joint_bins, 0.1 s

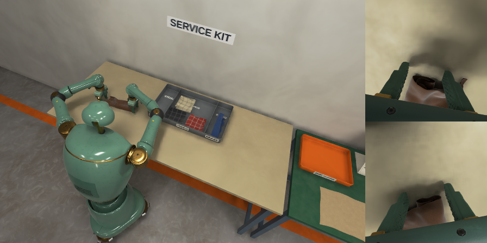R joints 116 0 -91 68 134 -112 10, 577 47 30, 0 1 -100, -100 -8 0, 57. L joints 111 57 -83 99 135 -122 -2, 560 321 30, 0 -1 -100, 100 7 0, 54. Torso joints 149. Base. Camera -350 -621 1287, 60 17 -78, 36 -93 7

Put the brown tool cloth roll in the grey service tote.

127 126 126 126 128 127 128 125 126 128 128 129 124 130 127 125 128 128 128 128
